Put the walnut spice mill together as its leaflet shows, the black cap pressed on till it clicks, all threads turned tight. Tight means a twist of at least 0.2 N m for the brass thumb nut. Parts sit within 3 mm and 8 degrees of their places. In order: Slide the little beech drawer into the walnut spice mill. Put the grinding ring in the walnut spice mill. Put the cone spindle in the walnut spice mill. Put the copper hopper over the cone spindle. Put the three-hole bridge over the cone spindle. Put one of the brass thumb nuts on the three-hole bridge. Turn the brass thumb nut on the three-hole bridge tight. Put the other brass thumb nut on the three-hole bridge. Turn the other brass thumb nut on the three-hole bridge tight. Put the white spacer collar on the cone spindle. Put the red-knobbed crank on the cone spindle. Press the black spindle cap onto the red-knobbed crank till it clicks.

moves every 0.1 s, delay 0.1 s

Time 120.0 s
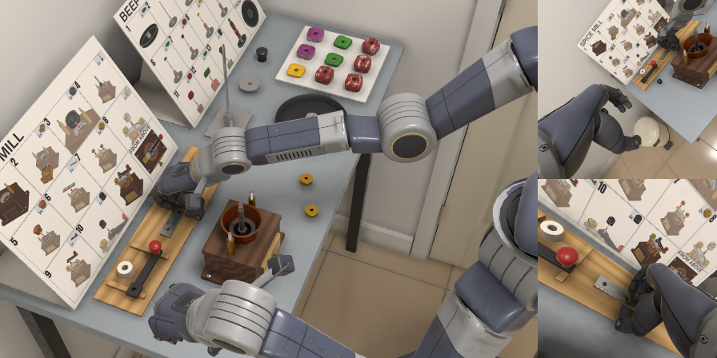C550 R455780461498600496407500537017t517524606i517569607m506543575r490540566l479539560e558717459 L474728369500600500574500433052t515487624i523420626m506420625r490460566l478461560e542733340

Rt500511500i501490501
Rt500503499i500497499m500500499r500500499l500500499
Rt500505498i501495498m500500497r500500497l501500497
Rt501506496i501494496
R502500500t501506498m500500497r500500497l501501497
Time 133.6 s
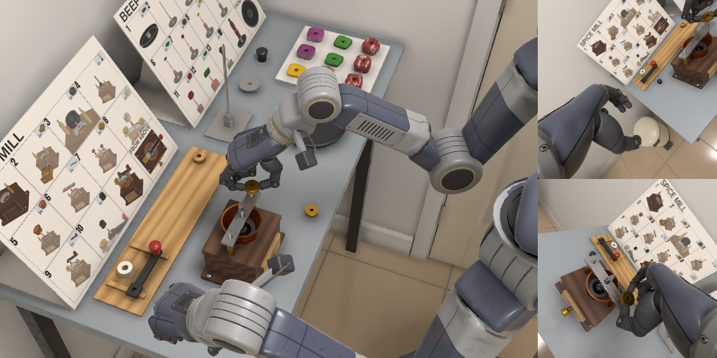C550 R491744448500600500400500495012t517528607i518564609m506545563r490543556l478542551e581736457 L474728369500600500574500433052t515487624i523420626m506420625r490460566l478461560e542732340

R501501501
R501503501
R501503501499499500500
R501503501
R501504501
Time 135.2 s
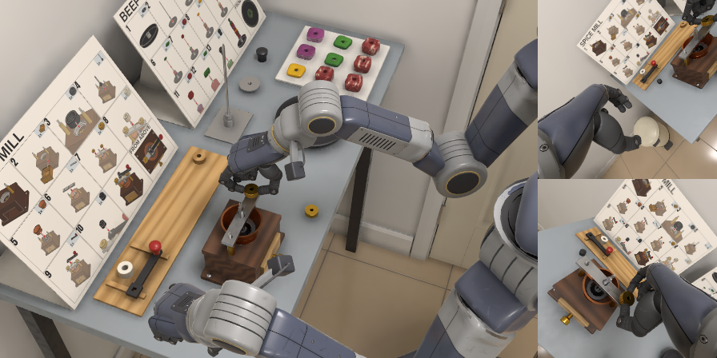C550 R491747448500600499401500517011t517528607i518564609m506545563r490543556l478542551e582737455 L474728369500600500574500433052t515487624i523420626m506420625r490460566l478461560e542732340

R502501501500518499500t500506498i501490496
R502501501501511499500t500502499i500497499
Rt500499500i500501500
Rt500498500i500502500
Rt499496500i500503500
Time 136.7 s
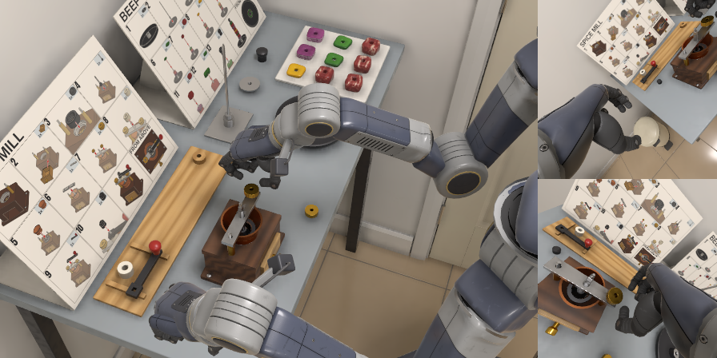C550 R491748455500600500407500537018t517524607i517570608m506543574r490540564l479539558e582737455 L474728369500600500574500433052t515487624i523420626m506420625r490460566l478461560e542732340

R501499500
hold
R501499497
R493500479
R488500461
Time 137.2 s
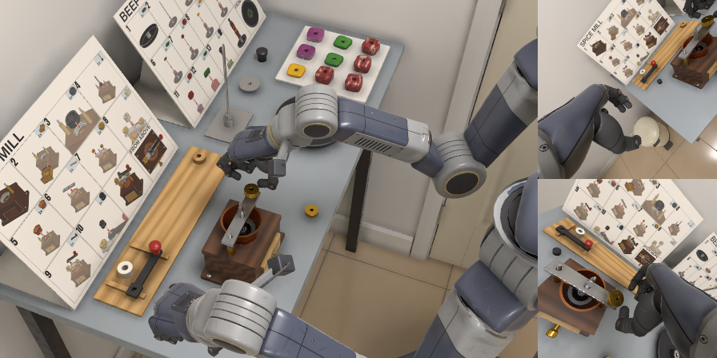C550 R490747453500600500407500537018t517524607i517570608m506543574r490540566l479539559e582737455 L474728369500600500574500433052t515487624i523420626m506420625r490460566l478461560e542732340

R502499463
R516498479t508504498
R524501513
R520499537t500501500
R502500538
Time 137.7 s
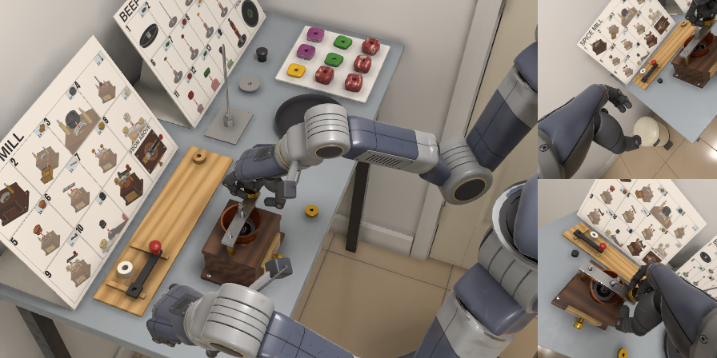C550 R494747445499600500406499535019t517525606i518575609m506543574r490540566l479539559e584738452 L473729368500600500574500433052t515487624i523420626m506420625r490460566l478461560e542732340

R486501521i499492498
R478499488t500499500i500498500
R481499463
R501499463
R516498480t507504498
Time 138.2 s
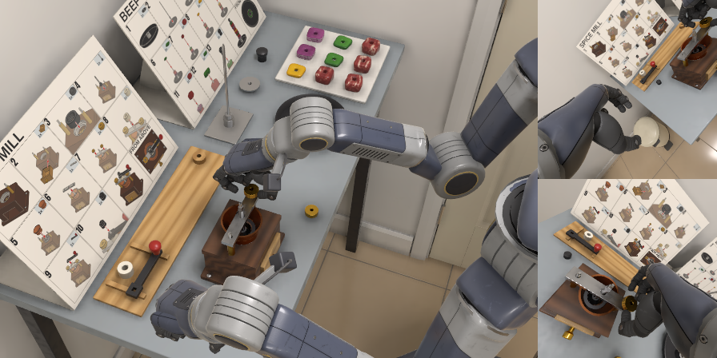C550 R489747444500600499407500536019t514522608i517569608m506543574r490540566l479539559e580735452 L474728370500600500574500433052t515487624i523420626m506420625r490460566l478461560e542732340

R525501514t502502499
R521499538t500501500
R503500538i499498499
R486500520i499492498e487493499
R477499488i500498499
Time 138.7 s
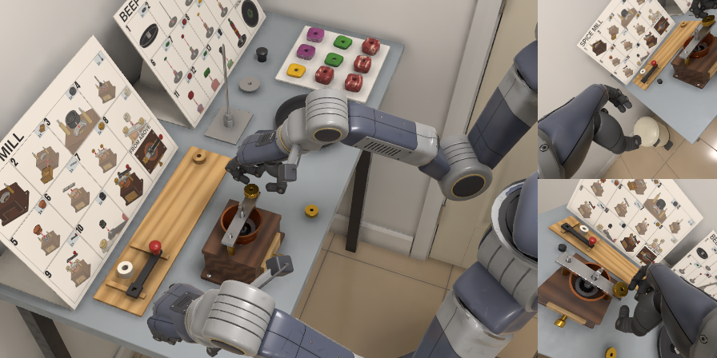C550 R493748453500600500407500537017t517525607i517570608m506543574r490540566l479539559e585738455 L474728370500600500574500433052t515487624i523420626m506420625r490460566l478461560e542732340

R481500462
R501499463i500501500
R516498480t507504498
R525501514t502501499
R521499538
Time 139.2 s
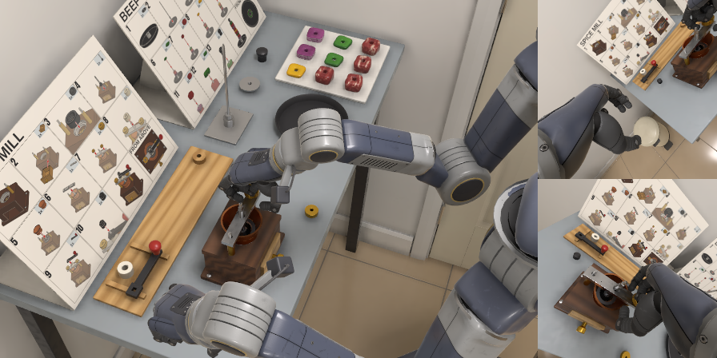C550 R493748442500600500407500536017t517524606i517569608m506543574r490540566l479539559e582736451 L473729369500600500574500433052t515487624i523420626m506420625r490460566l478461560e542732340

R503500539t499500500
R486501521t499500500i499492498
R477499487i500498500
R481499462
R501499463
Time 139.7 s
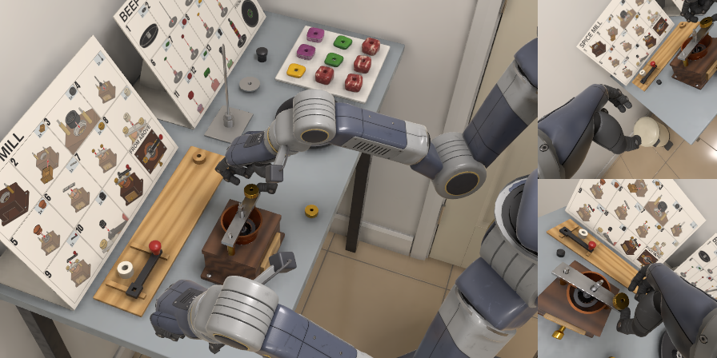C550 R489748450501600500407501537019t511522607i517569608m506543574r490540566l479539559e581736453 L474728370500600500574500433052t515487624i523420626m506420625r490460566l478461560e542732340

R516498479t508504499
R524501513
R521499538t501500500
R503500539t499500500
R486501521
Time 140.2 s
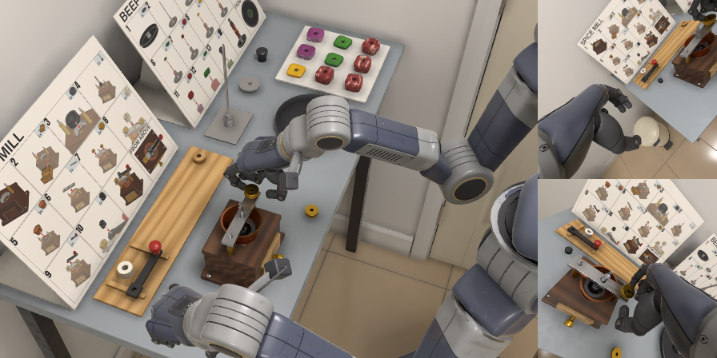C550 R495748451500600500407500537018t518525607i517572609m506543574r490540566l479539559e585738453 L473729368500600500574500433052t515487624i523420626m506420625r490460566l478461560e542732340

R477499488
R482499462
R501499463
R516498477
R524501512t503501499
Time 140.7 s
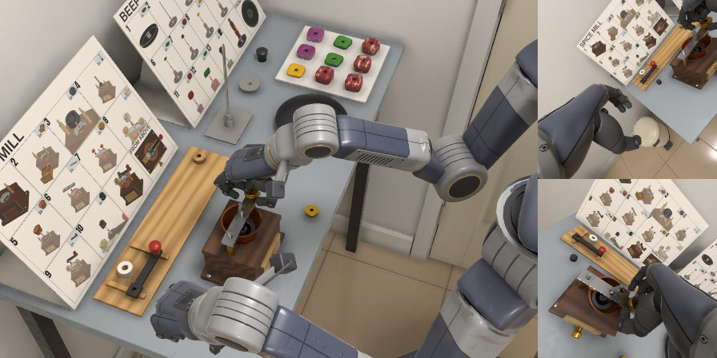C550 R491748442500600500407500536017t516524607i517569608m506543574r490540566l479539559e580735451 L474728369500600500574500433052t515487624i523420626m506420625r490460566l478461560e542732340

R520500537
R503500539
R487501523
R478498489
R482499462
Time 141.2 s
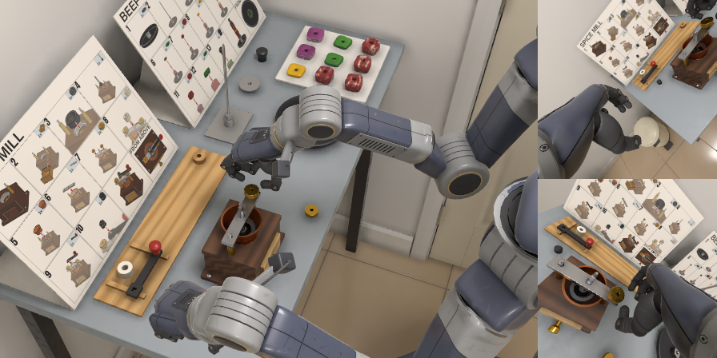C550 R491748453500600499407500537017t517524606i517569608m506543574r490540566l479539559e583737454 L474728370500600500574500433052t515487624i523420626m506420625r490460566l478461560e542732340

R501499462
R515498477
R524501513
R521500538
R503500539
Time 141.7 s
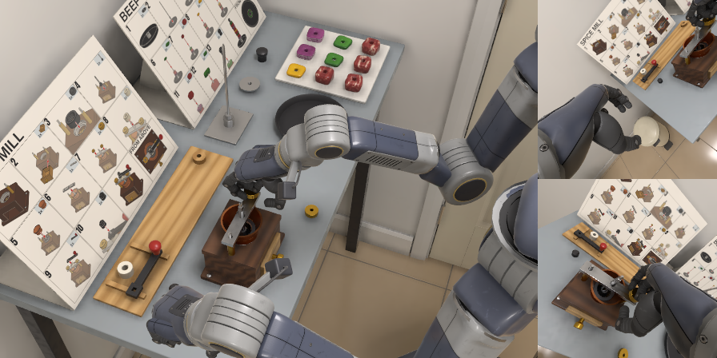C550 R494747444499600500406499535020t517524606i518575609m506543574r490540566l479539559e584738452 L473729368500600501574500433052t515487624i523420626m506420625r490460566l478461560e542732340

R488501525i500493498e488494500
R486498510
hold
hold
Rt499500500
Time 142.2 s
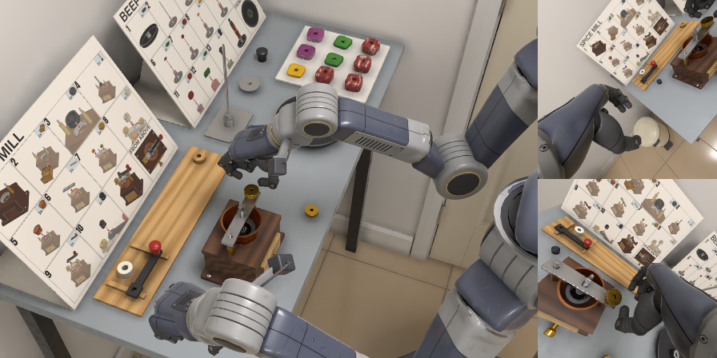C550 R491748455500600500407500537017t518524606i517569608m506543574r490540566l479539559e582737454 L474728369500600500574500433052t515487624i523420626m506420625r490460566l478461560e542732340

R500500497
R493500479
R489499462
R502498464t504501500
R515498478
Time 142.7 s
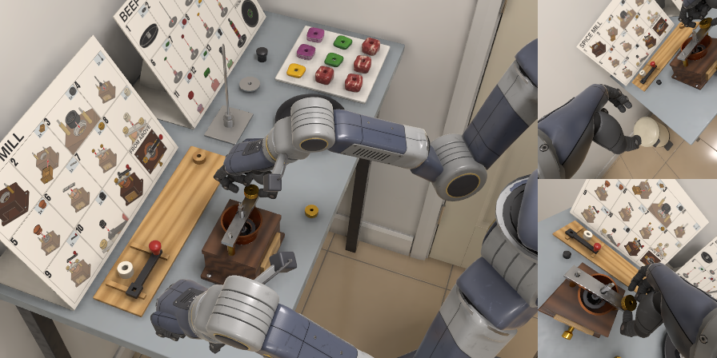C550 R489748445500600499407500536019t513522607i517569608m506543574r490540566l479539559e580735451 L474728370500600500574500433052t515487624i523420626m506420625r490460566l478461560e542732340

R523501512t503501499
R520500537t501500500
R503500539i499499500
R487500523i499493498
R478498488
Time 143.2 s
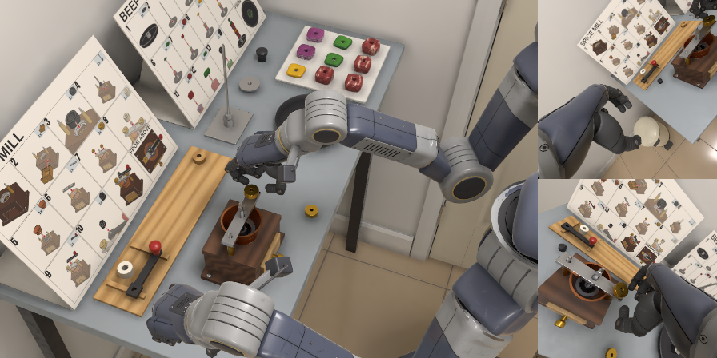C550 R493748453500600500407500537017t518524606i517570608m506543574r490540566l479539559e585738454 L473728369500600500574500433052t515487624i523420626m506420625r490460566l478461560e542732340

R482500462i500500499
R501500463i500501500
R516498481t505505498
R525500513t501502499
R521499538
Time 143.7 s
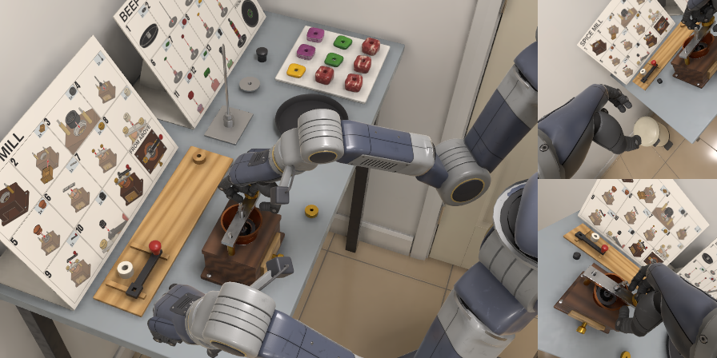C550 R493748442500600500407500536017t517524606i517570607m506543574r490540566l479539559e582736451 L473729368500600500574500433052t515487624i523420626m506420625r490460566l478461560e542732340

R503500539
R486501521t500499500i500492498
R477499487i500498500
R481500462
R501499463
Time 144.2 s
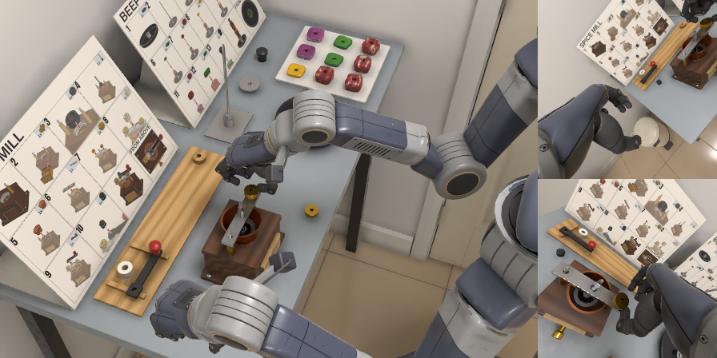C550 R489748450501600500407501537019t511522606i517569608m506543574r490540566l479539559e581736453 L474728370500600500574500433052t515487624i523420626m506420625r490460566l478461560e542732340

R516498479t507504499
R524501513
R520500538t500501500
R503500539t499500500
R487500521i499493498
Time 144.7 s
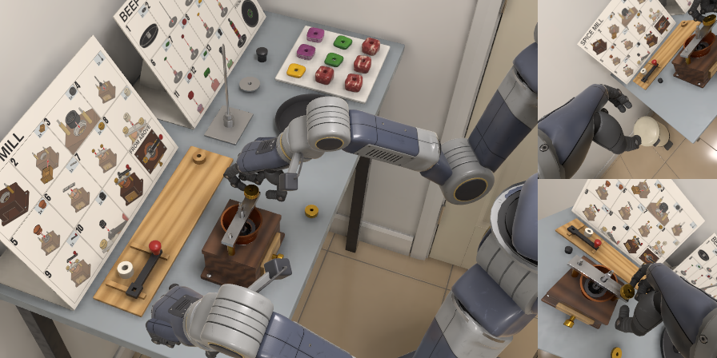C550 R495749451500600500407500537018t517525606i517572609m506543574r490540566l479539559e585739453 L473729368500600500574500433052t515487624i523420626m506420625r490460566l478461560e542732340

R477498488i500499499
R481500462
R501500463t502501500
R516498477
R524501512t503501499
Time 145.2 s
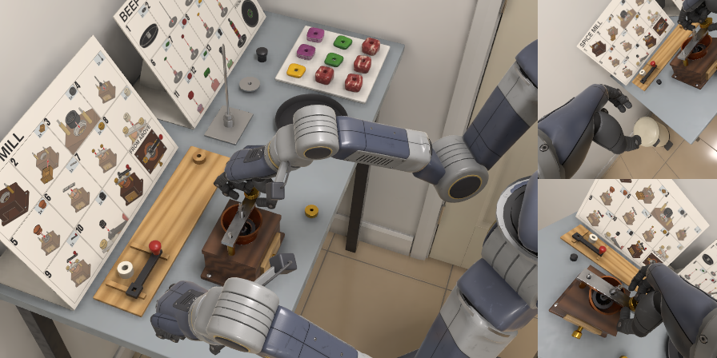C550 R491748442500600500407500536017t516524607i517570607m506543574r490540566l479539559e580735451 L474728369500600500574500433052t515487624i523420626m506420625r490460566l478461560e542732340

R520500538t501500500
R503500539
R487500522i500493499e487494499
R478498488i500498500
R481500462
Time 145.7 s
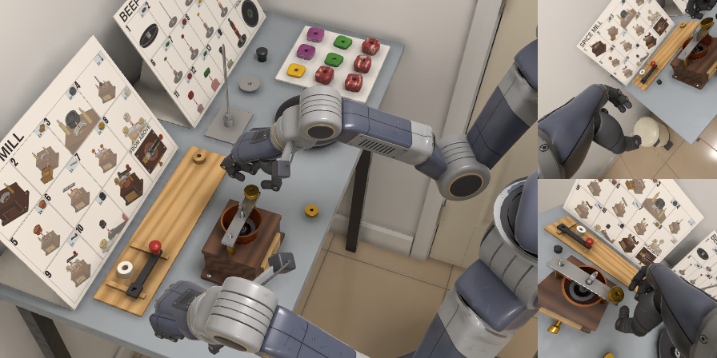C550 R491748453500600499407500537017t517524606i517569607m506543574r490540566l479539559e583738454 L474728370500600500574500433052t515487624i523420626m506420625r490460566l478461560e542733340

R500500463
R516498480t506504498
R525500514
R521499538t500501500
R503500539
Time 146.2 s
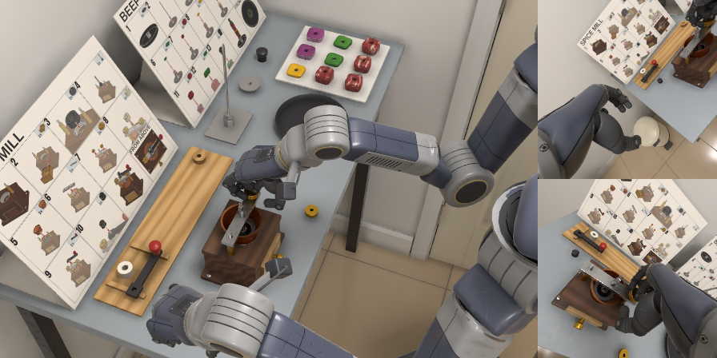C550 R494748445499600500406499535020t518524606i518575609m506543574r490540566l479539559e584738451 L473729368500600500574500433052t515487624i523420626m506420625r490460566l478461560e542732340

R486501521
R477499487
R482500463
R501499463
R515498477
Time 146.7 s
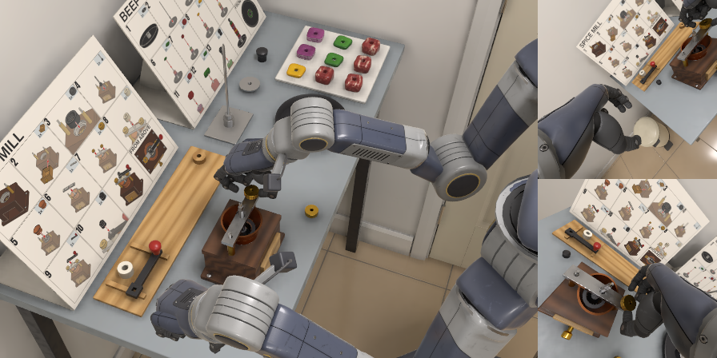C550 R489748445500600499407500536019t513522608i517569608m506543574r490540566l479539559e580735451 L474728370500600500574500433052t515487624i523420626m506420625r490460566l478461560e542732340

R524501512
R521500538
R503500539
R488500526
R486498510
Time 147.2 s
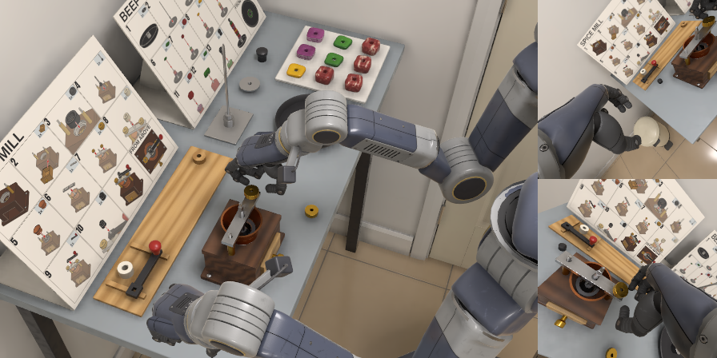C550 R493749453500600500407500537017t517525607i517570608m506543574r490540566l479539559e585739454 L473728369500600500574500433052t515487624i523420626m506420625r490460566l478461560e542733340

hold
hold
hold
R493499479
R488500460
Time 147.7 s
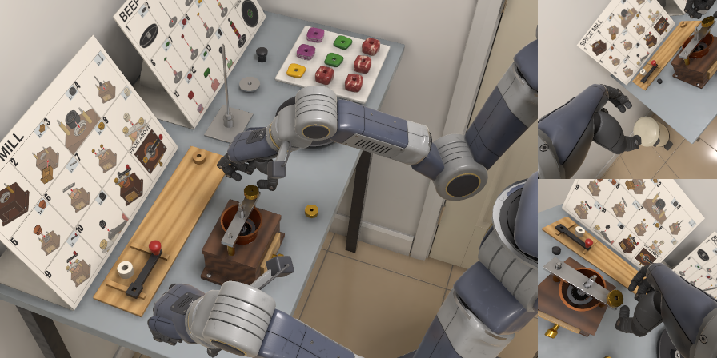C550 R490749453500600500407500537016t517525607i517569608m506543574r490540566l479539559e582737454 L473728369500600500574500433052t515487624i523420626m506420625r490460566l478461560e542732340

R502499463
R516498475t509502499
R522500510t504501499
R519500536t501500500
R503500540
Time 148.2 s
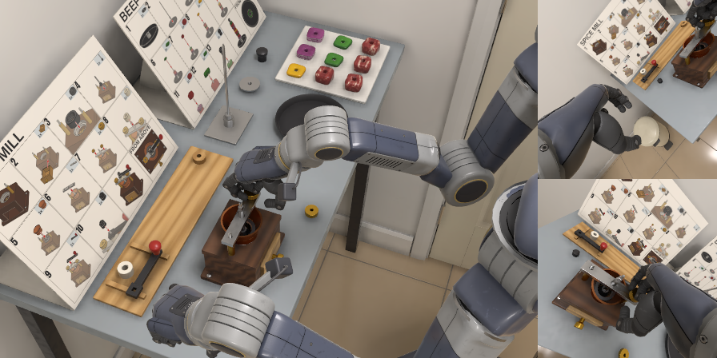C550 R494748443499600499406499534018t517524606i519572608m506543574r490540566l479539559e584738451 L473729368500600500574500433052t515487624i523420626m506420625r490460566l478461560e542732340

R490501536t499496500i498499499
R489498513497498501500i499502500
R497499502495495500500t500497500
R502500497493492500500
R504499497491489500500
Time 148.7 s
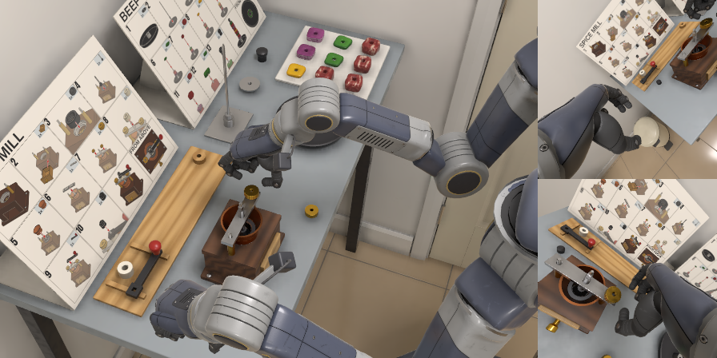C550 R492748455500600495405502531022t516521607i516573608m506543574r490540566l479539559e583737455 L474728370500600500574500433052t515487624i523420626m506420625r490460566l478461560e542733340

R505499499489487500500
R505499501487487500500
R504499500487487499500
R503499498488487499500
R501499497488487500500
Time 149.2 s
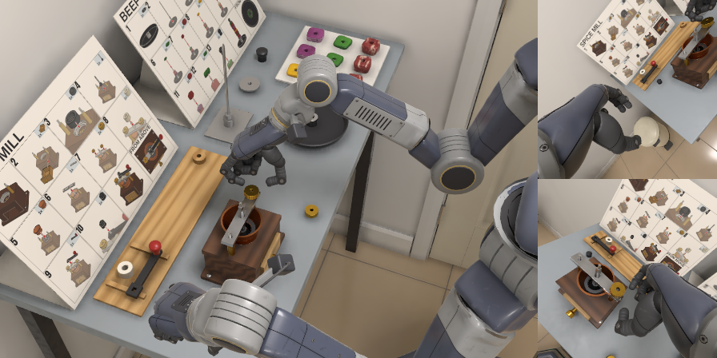C550 R493748453505596474400507506022t517521607i516573608m506543574r490540566l479539559e583738458 L474728369500600500574500433052t515487624i523420626m506420625r490460566l478461560e542732340

R500499496488487500500e490494501
R499499497488487500500
R499499496488486500500
R499499497488487499500
R499498496488487499500
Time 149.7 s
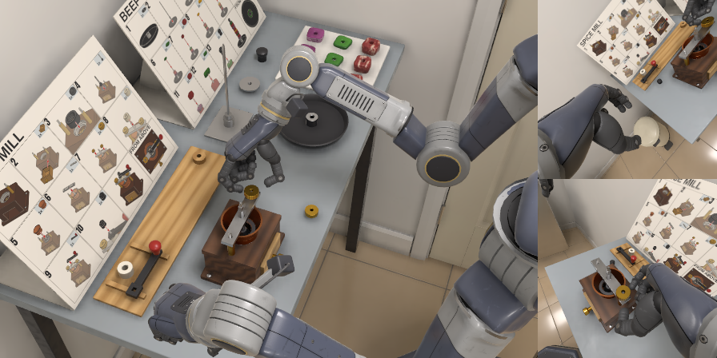C550 R493748449516588455403506478022t517521607i516573608m506543574r490540566l479539559e578735459 L474728369500600500574500433052t515487624i523420626m506420625r490460566l478461560e542732340

R499498496488487500500
R499499497489488500500
R500500498491491500500
R500499498494494500500
R501499499497497500500
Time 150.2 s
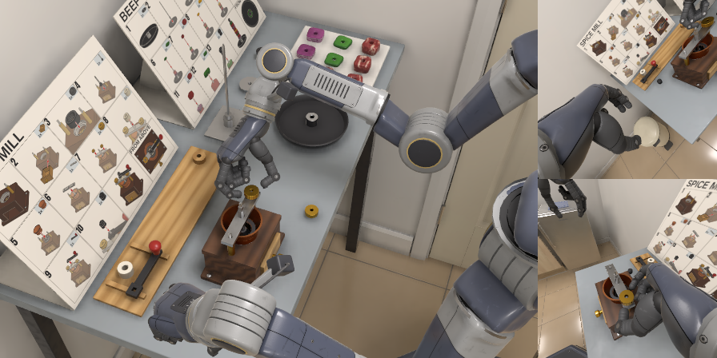C550 R492748447528578443410501457022t517521607i516573608m506543574r490540566l479539559e570729463 L473728369500600500574500433052t515487624i523420626m506420625r490460566l478461560e542732340

hold
hold
Rt500504500i500495500
Rt501512500i502488500
Ri502488500
Ri500497500
